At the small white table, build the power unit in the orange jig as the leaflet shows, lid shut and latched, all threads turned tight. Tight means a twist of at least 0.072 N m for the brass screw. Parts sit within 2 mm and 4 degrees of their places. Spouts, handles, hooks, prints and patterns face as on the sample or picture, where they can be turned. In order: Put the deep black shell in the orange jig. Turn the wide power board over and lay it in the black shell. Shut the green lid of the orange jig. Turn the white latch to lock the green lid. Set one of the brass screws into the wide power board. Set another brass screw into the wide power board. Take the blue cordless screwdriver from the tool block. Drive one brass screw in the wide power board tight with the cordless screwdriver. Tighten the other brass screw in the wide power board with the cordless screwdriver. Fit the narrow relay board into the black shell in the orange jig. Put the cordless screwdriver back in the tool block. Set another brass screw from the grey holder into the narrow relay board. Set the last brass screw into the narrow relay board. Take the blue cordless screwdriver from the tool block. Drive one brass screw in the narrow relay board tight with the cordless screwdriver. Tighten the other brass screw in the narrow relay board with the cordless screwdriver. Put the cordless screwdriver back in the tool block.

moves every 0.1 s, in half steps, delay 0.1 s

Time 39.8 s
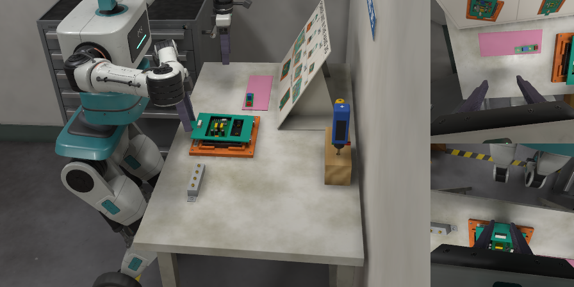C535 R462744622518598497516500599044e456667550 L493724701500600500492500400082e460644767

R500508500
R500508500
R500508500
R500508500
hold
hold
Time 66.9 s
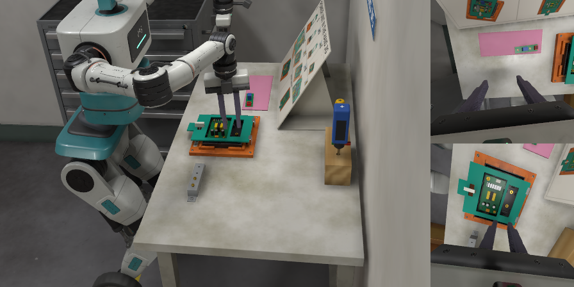C535 R500730598509599491599492510051e449662543 L493724701500600500492500400082e460644767

R604446435473438482500
R608442433473436480500e496476504
R608442435473434480500e490474499
R608440435470434478500
R610440437470434478500
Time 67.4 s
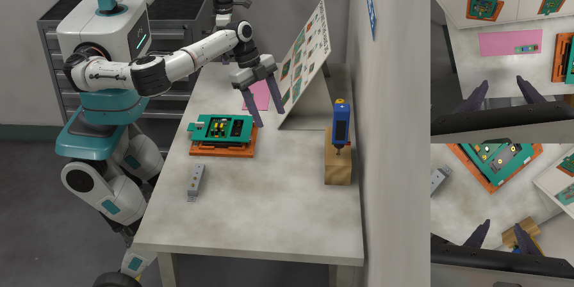C535 R530714581536591480572486568070e448656544 L493724701500600500492500400082e460644767

R610442437473434480500
R608440441473436480500
R599446447475442480500
R585456456479450481500
R560484470487468489500
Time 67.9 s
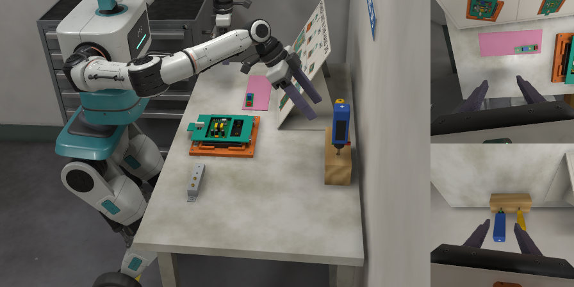C535 R557699566561579488523498597070e448657543 L493724701500600500492500400082e460644767

R537508488494486494500
R520510497
R506504500500498498500
R500500500
hold
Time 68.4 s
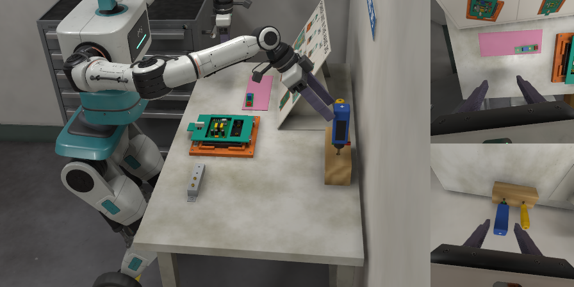C535 R562700564563577490515500599070e450659544 L493724701500600500492500400082e460644767

hold
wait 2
R506512500
R514524497
R520538495
R524544494
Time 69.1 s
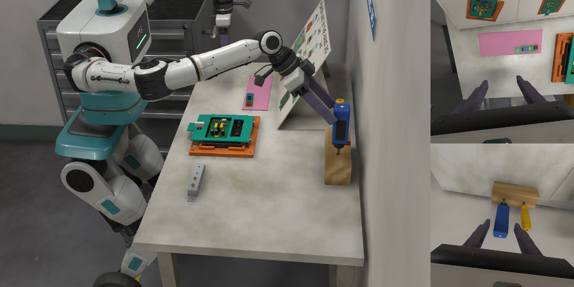C535 R564704563563577490516500599070e450660545 L493724701500600500492500400082e460644767

R528544494
R530542494500502500500
R528536494
R526528496
R520522497
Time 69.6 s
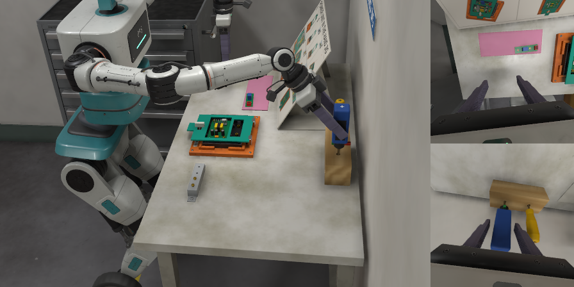C535 R572715562563577490516500599070e456666550 L493724701500600500492500400082e460644767

R514516499
R506510498
hold
hold
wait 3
R500500500500500500460
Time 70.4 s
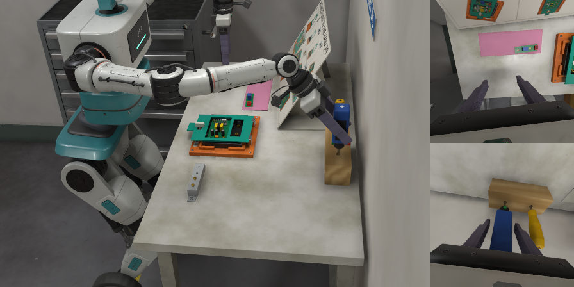C535 R574718561563577490516500599070e458668553 L493724701500600500492500400082e460644767

R500500500500500500460
R500500500500500500460
hold
R500500500500500500460
R500500500500500500460
R500500500500500500490
R500500500500500500490
R500500500500500500490
hold
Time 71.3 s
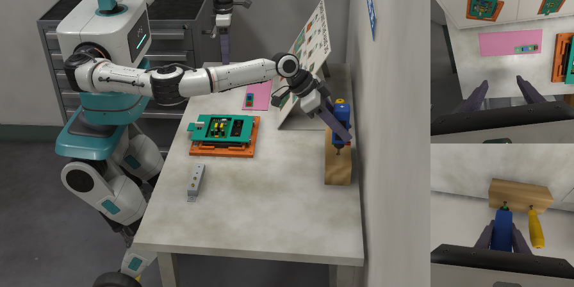C535 R574718561563577490516500599042e458668553 L493724701500600500492500400082e460644767

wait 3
R502482500 L509504485500500500460
R502462500 L520510469500500500460
R500438500 L536514445500500500460
R498424502 L549518425
R500420500 L556522412500500498460
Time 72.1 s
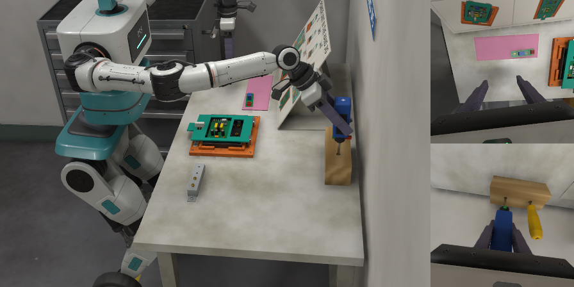C535 R574711561563577490516500599042e458665554 L498726694499600500493500400081e467643760

R494426504 L558526412500500498477
R466444526500508500500 L546530431
R435464546500516500500 L527534456
R412486562500520500500 L513532481
R398502569500522502500e466468472 L506526496e505506492
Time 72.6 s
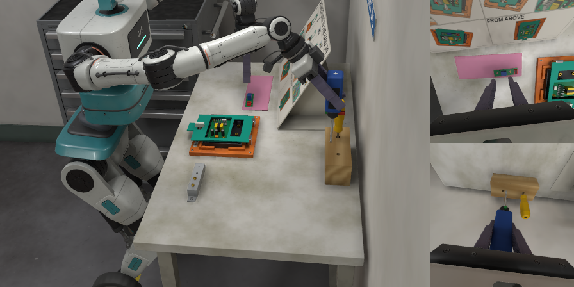C535 R565694568563576485524500597042e453654550 L511735674499600501493501400036e481646738

R395510573500524502500e475470486 L502516500
R395510573500524502500e488472501
R395512573500524502500
R395510573502524502500
R395510573502526502500
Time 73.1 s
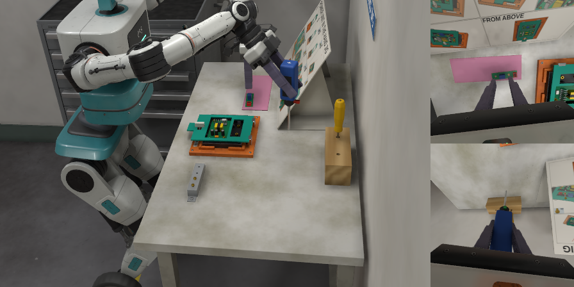C535 R539696586558576472543500590042e449648549 L511738674500600500493500400036e481646738

R393510575500526502500
R395510575500524502500
R395510575500524502500e518458565
R393510575500524502500e504430586
R393508575500524502500e493420599
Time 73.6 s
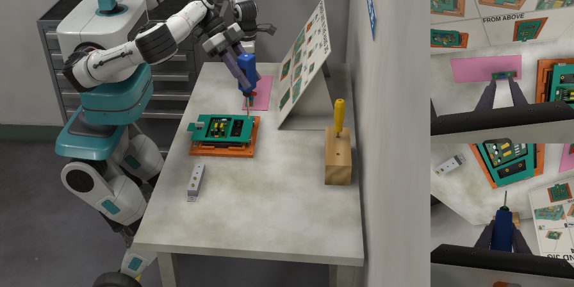C535 R507699608550576459564500577042e453635566 L512738674500600500493500400036e481646738

R393510575500526502500e491434603
R395510573500526502500e483442607
R406510564500522500500e482458595
R423510553502518500500e491480573
R452520531502510502500e503498544
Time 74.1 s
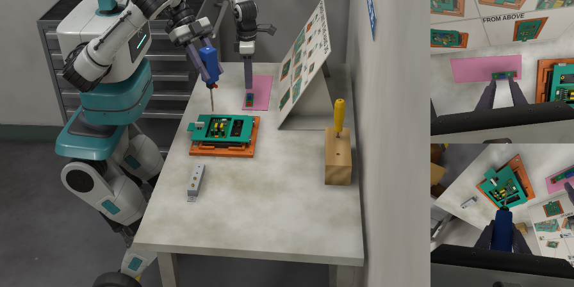C535 R480701626540576449579500561042e449622592 L511738674500600500493500400036e481646738

R481526513e508508524 L500500500
R494518504500502502500
hold
hold
hold
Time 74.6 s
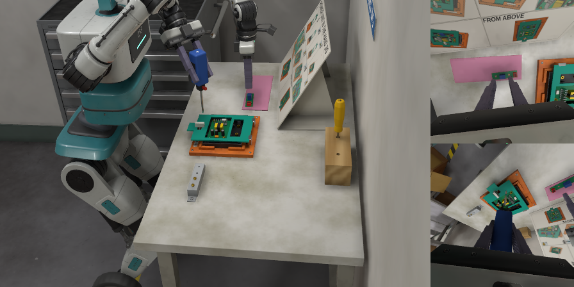C535 R475705629538576448581500558042e450623595 L511738674500600500493500400036e481646738

hold
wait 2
R514502497 L500512500
R530506494 L502524500500502500500
R538510491500500498500 L502534500
R536514494 L502536500500502500500
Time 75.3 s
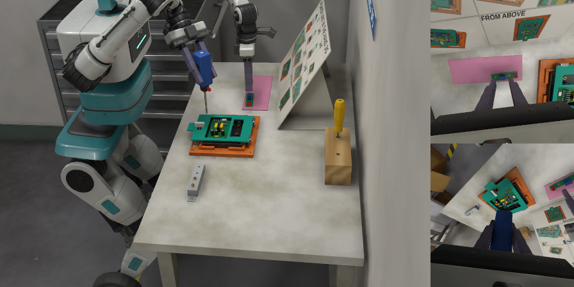C535 R480707628538576448581500558042e451624595 L512741674500600500492500400036e482647738

R522518497 L500532500
R508520499 L500528500500502500500
R500516500 L500524500
R498512502 L500520500
R500512500
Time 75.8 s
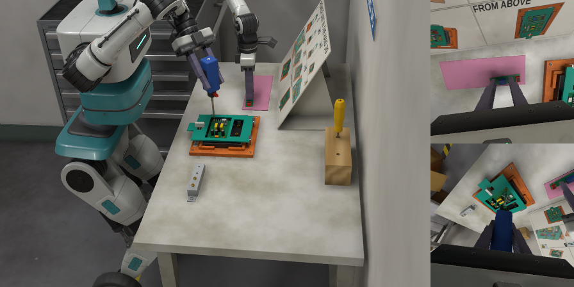C535 R484712627539576448581499559042e454627595 L512749674500600500490500400036e484651736

R500514502 L500502500
R500516502
R500518502
R500520502
R500522500
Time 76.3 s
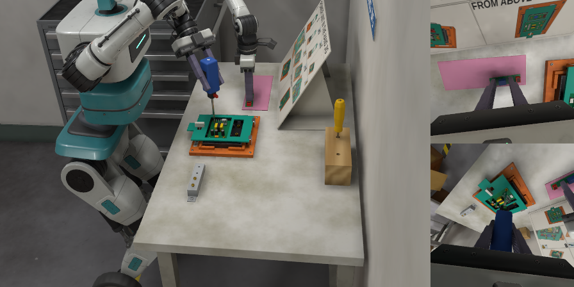C535 R483712627539575446581500558042e454628596 L512750674500600500490500400036e484652736

hold
R500522500502500502500
hold
R500522500
hold
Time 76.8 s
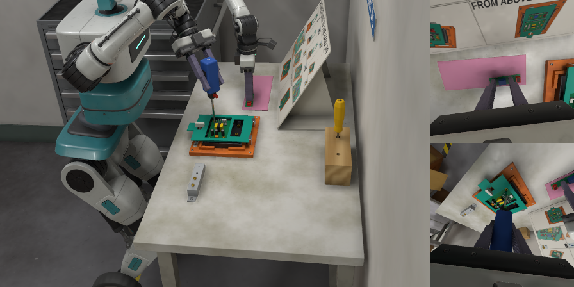C535 R483712627539575446581500558042e454628596 L512750674500600500490500400036e484652736

R500522500
R500524500
hold
hold
hold
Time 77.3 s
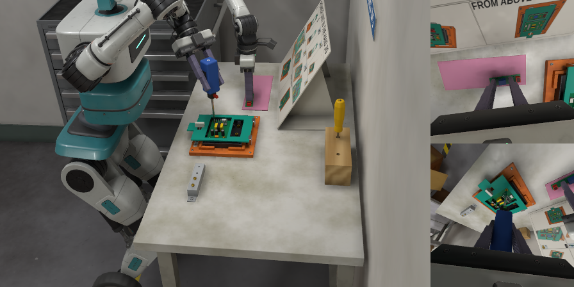C535 R483712627539575446581500558042e454628597 L512750674500600500490500400036e484652736

hold
hold
hold
hold
hold
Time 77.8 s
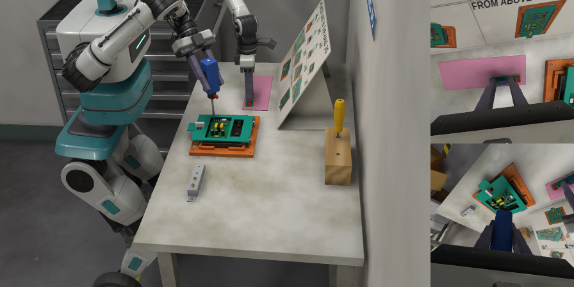C535 R483713627539575446581500558042e455628597 L512750674500600500490500400036e484652736

hold
hold
hold
hold
hold
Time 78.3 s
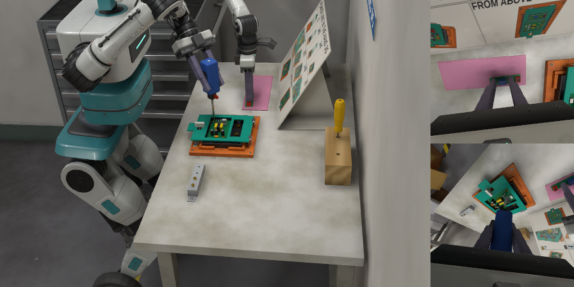C535 R484713627539575447580501560042e455628596 L512750674500600500490500400036e484652736

hold
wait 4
L502502500
hold
hold
R502510500504496502500 L502502498500500500479
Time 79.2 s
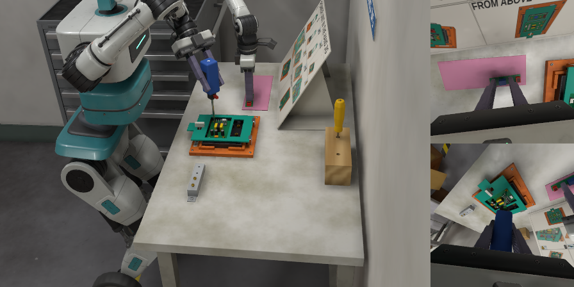C535 R484713627539575446581500559042e455628596 L512750674500600500490500400036e484652736

R502500500504490502500
R502488502
R500474500502496500500
R501464490500500500500
R506464474500502500500
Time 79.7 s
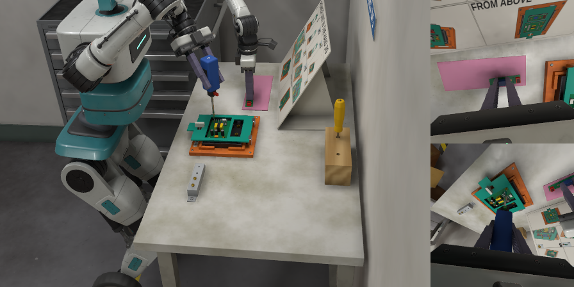C535 R484709626541576450577500563042e453626592 L512750674500600500490500400019e484652736

R516476445500504500500e483486449
R523492418500506500500 L500502500500500500495
R524498410500506498500
R521500418498506500500 L500500500
R514508443498504500500
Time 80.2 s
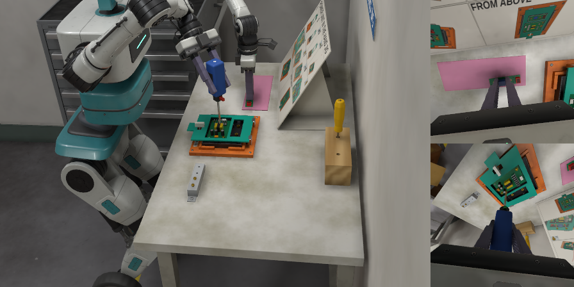C535 R489706608539576448580499560042e449625577 L512750673500600500490500400019e484652736

R508520467
R503524488500502500500
R500522498
R500516502
R500512500
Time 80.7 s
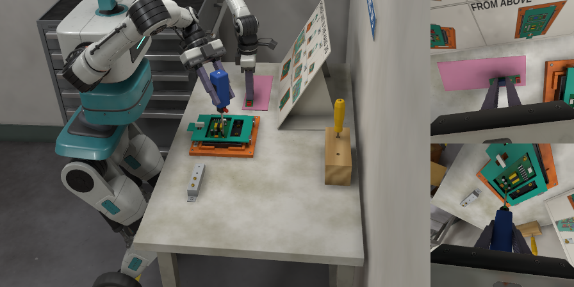C535 R491711602538576447581500558042e449628571 L512750674500600500490500400019e484652736

R500510500
R500512502
R500516502
R500518500
R500520500502500500500
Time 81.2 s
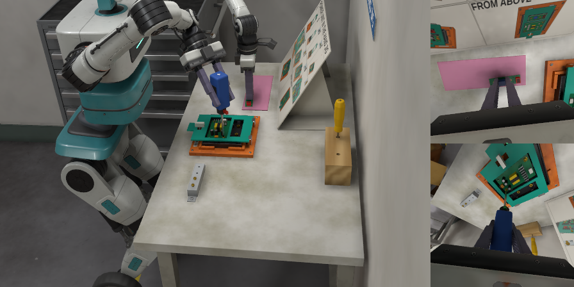C535 R491712602538575446581500558042e451629572 L512750674500600500490500400019e484652736

R500522500
hold
hold
hold
R502522500
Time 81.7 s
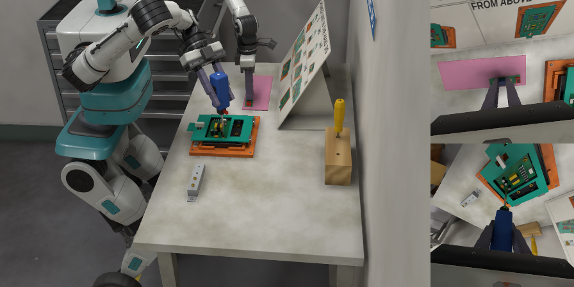C535 R491712602538575446581500558042e451629572 L512750674500600500490500400019e484652736

hold
hold
R500524498
hold
hold
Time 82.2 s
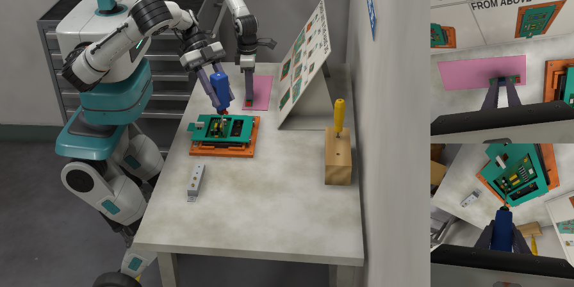C535 R491712602538575446581500558042e451629572 L512750674500600500490500400019e484652736

hold
hold
hold
R502522500
hold
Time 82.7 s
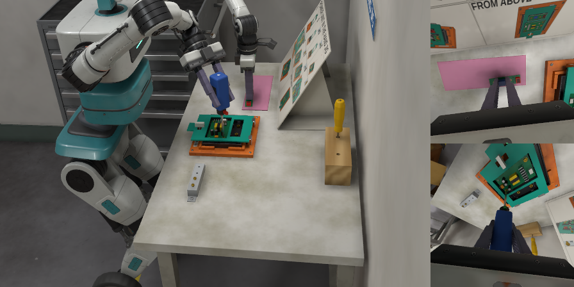C535 R491713602538575446581500558042e451629572 L512750674500600500490500400019e484652736

hold
hold
hold
hold
hold
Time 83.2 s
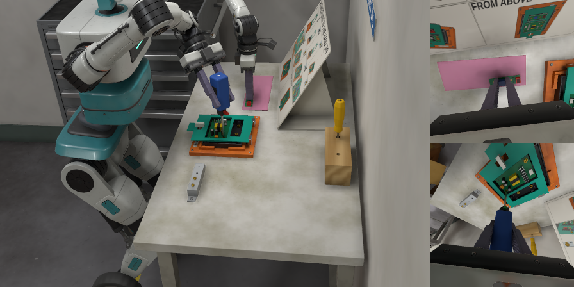C535 R491713602539575446581500559042e451629572 L512750674500600500490500400019e484652736

hold
hold
hold
hold
hold
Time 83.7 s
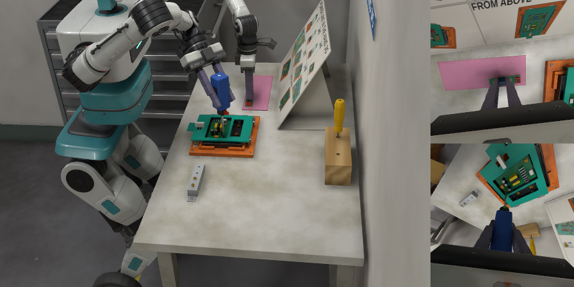C535 R491713602539575447580501560042e451629572 L512750674500600500490500400019e484652736

hold
hold
R500518498
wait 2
R500510500502496500500
R502500500502490500500e489492489
R502486500
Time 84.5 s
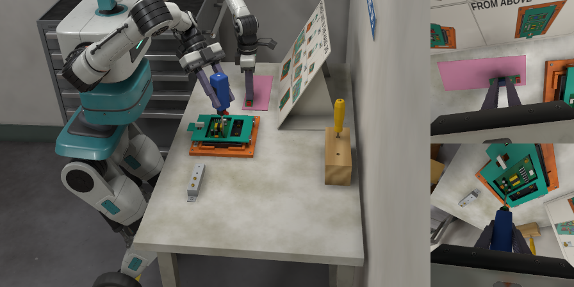C535 R491713602541575448578500562042e450629571 L512750674500600500490500400019e484652736

R504472500502496500500
R516462493500496500500
R533460482500492500500 L500498500
R562470468500484500500 L500484500
R587480456500478498500 L498464498
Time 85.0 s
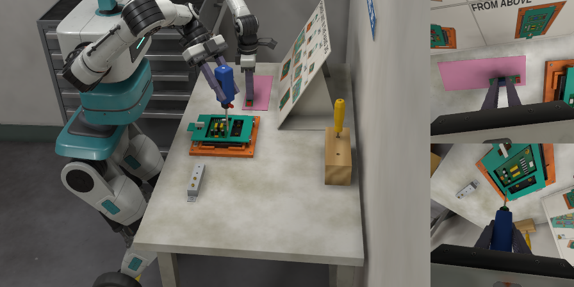C535 R497705600544576452574500567042e446627566 L512750674500600500490500400019e484652736

R601484449500474498500e485520449 L495446484
R605484447500472500500e485522453 L488436463
R605482445500472500500e489526459 L477438429500502500500
R607482445500474498500e496528466 L469450400500504500500
R607482447500474496500e500530474 L464462386500504500500
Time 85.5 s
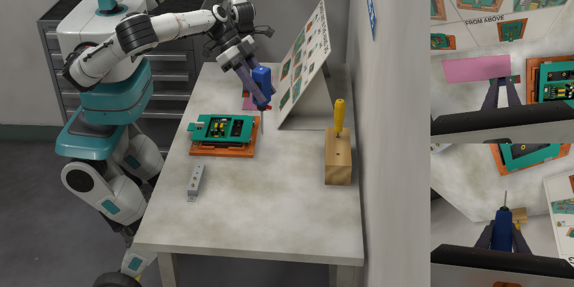C535 R525701586553577464556500583042e443633553 L509734662500600500489500401019e483645731

R607482447500472498500e507530482 L464474382500504500500
R605482447500472498500e513530489 L462490380500504500500
R605482449500472498500 L462504380498504500500
R607482449500472496500 L467512392498504500500
R605480451500472496500 L472516410498504500500
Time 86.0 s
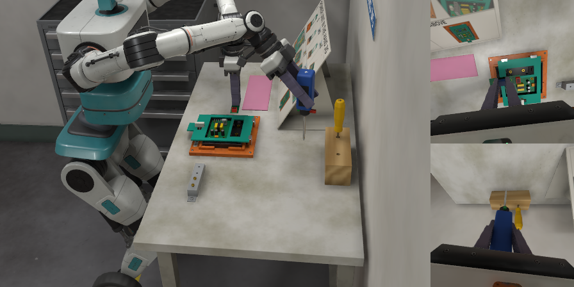C535 R557696569561577480531500595042e448644550 L498731626500600501485501401019e483645697

R591482458500476498500 L482524443
R574490467500480498500 L492528476
R545506483 L500518496
R520518495498496496500 L500506500
R506512502
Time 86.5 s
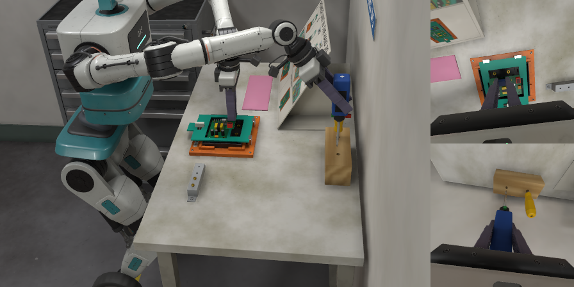C535 R574697561564576489516500599042e456653556 L496736618500600500484500401019e482649690

hold
hold
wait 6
L498498500
hold
hold
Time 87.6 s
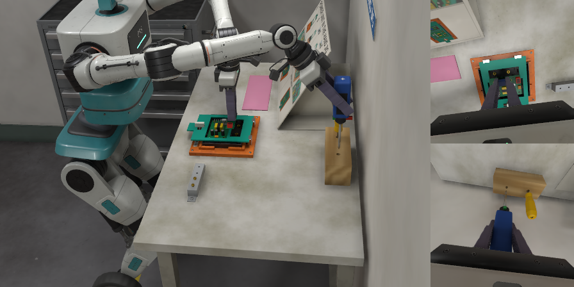C535 R574698562565576489516500599042e456653556 L495736619500600500484500401019e482648690

hold
R498508500 L510510499
R498518500 L520520497
R498524500 L518524497
R498522500 L514522499
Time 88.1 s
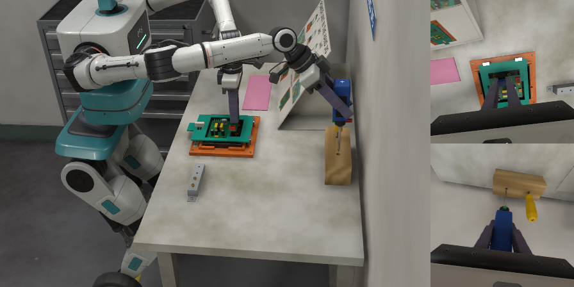C535 R574701562565576489516500599042e456654555 L498739618500600500484500401019e483651689

R498526500 L506520500
R498534500 L502518500
R498540500 L500516500
R500542500 L498516500e498500496
R500540500
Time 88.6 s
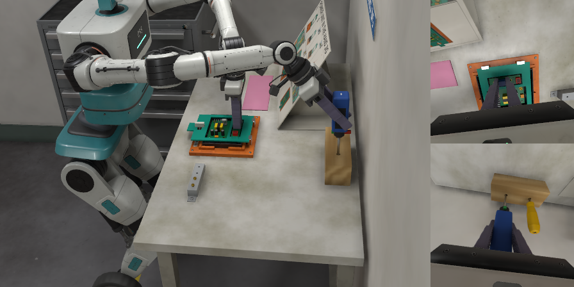C535 R574711562565576489516500599042e456658553 L499744618500600500484500401019e483654688

R498536500 L500502500
R498524500
R498516500500500502500
R498506502
R498502502
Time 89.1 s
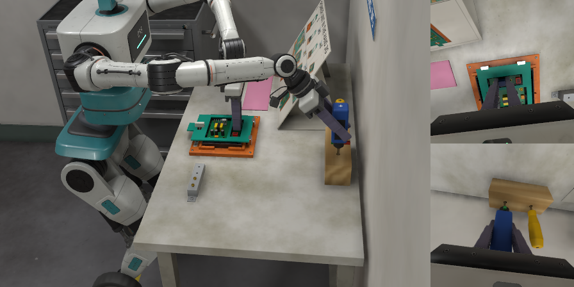C535 R574718562564576489516500599042e457661553 L499745618500600500484500401019e483653687

hold
R498498500
hold
hold
R498496500
hold
R498496498
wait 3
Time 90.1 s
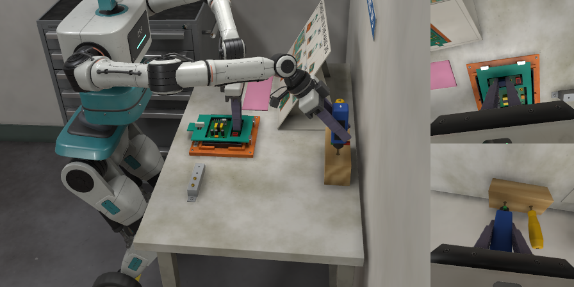C535 R574718561564576490516500599042e457661553 L499745618500600500484500401019e483653687

R498498500500500500520 L500502500
L500506500
hold
hold
hold
hold
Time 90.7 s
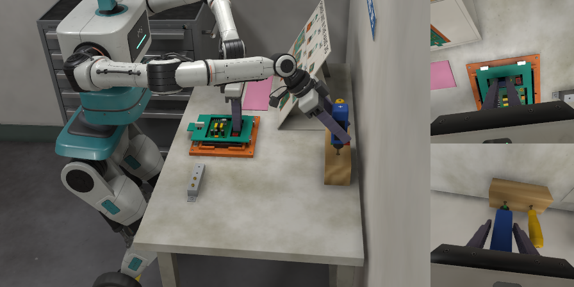C535 R573718561564576490516500599062e457661553 L499745618500600500484500401019e483654687

hold
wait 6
R502502502
hold
hold
hold
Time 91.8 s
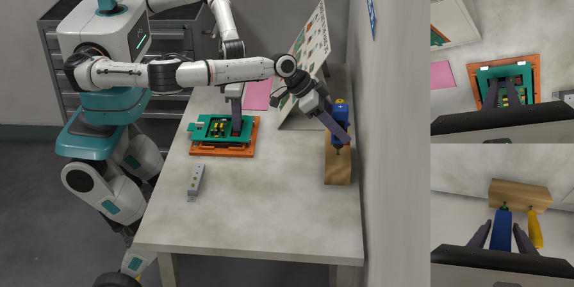C535 R574718562564576490516500599062e457661553 L499745618500600500484500401019e483654687

R488488501 L500500500500500500511
R476474504
R466462504e472464478
R456458505502502500500
R440460504506510504500
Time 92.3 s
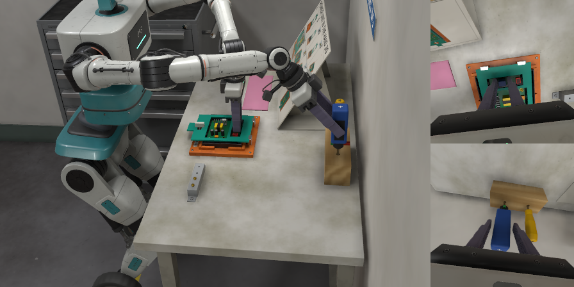C535 R566711563565576489517499599062e451654548 L499745618500600500484500401030e483654687

R422472501509520507500
R402498497515534511500
R387522489521546515500
R379534486523552518500
R377540486523556520500e458490473
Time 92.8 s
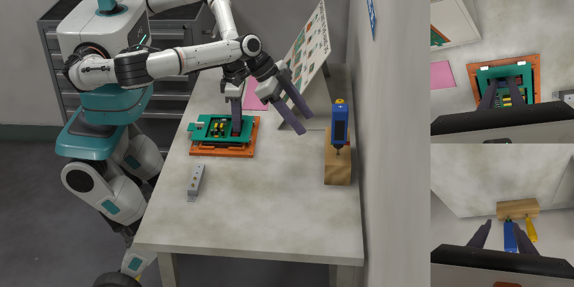C535 R542710561554583482545490589062e441649540 L499745618500600500484500401030e483654687

R375542488525556520500e458494473
R375542488525556518500
R375542488525558518500
R375540490525558520500
R375540492525556520500e444518468
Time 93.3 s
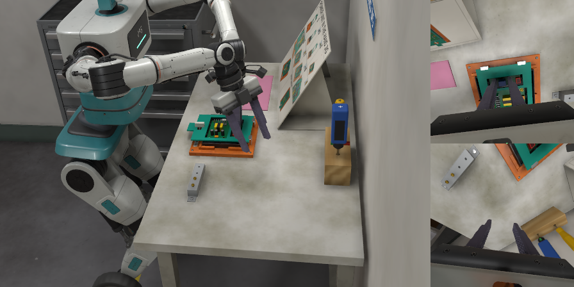C535 R505722557526595482588484545062e424650529 L499745618500600500484500401030e483654687

R375540492525556520500
R375538494525556520500
R381538496523554520500
R400532497519546517500
R422526497517536513500
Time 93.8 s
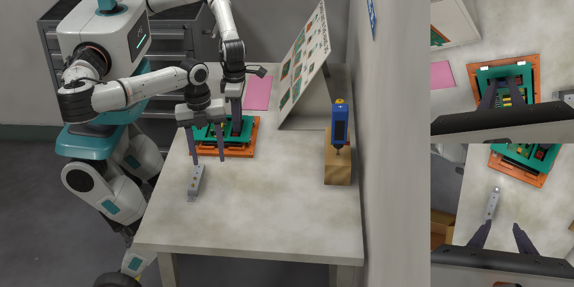C535 R473732555504600495600495495062e405660520 L499745618500600500484500401030e483654687

R452524499511522509500
R478522497504510506500
R494514498
R498506500
hold
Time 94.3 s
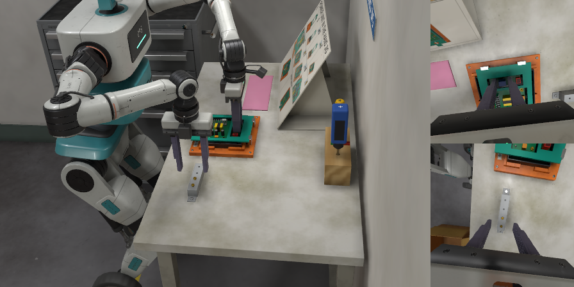C535 R466736554500600500599500484062e400665518 L499745618500600500484500401030e483654687

hold
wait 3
R500510504500500500460 L500484500
R503520510500500500460 L498468504
R503526512500500500460 L497454520
R501526512 L499448542
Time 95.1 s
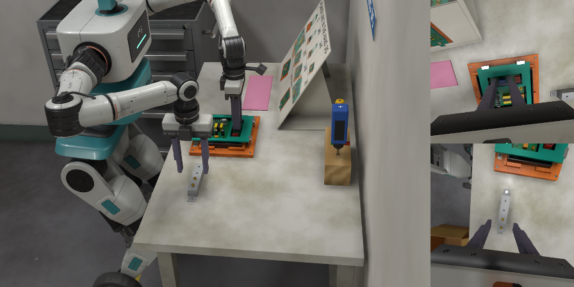C535 R467738555500600500599500484062e401665518 L499742618500600500484500401030e483652688

R501524508500500498460 L497458576
R500520504e504516500 L493474605
R500518502 L492484617
R500514500 L492486617
R502508500 L494486619
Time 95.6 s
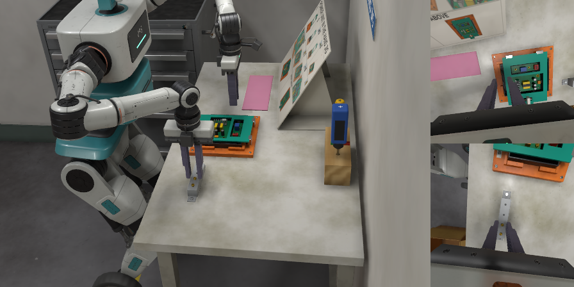C535 R467745557500600500599500484018e403667518 L498732640501600499484499401030e483642711

L494486619
L492486619
L492484621e459496611
L494484621e451504609
L494486617e447514604
